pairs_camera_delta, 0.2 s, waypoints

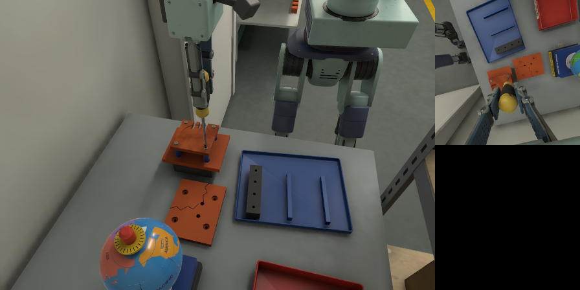R -27 -102 529, 2 66 75, -24 73 -64, 32. Base. Camera 589, -3 -66 -75

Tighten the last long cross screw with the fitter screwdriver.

position x=+0 y=+3 z=+0 rotation rx=+0.1 ry=+17.3 rz=+19.4 grip=-9 | base forward=+0 left=+0 turn_left=+0.0
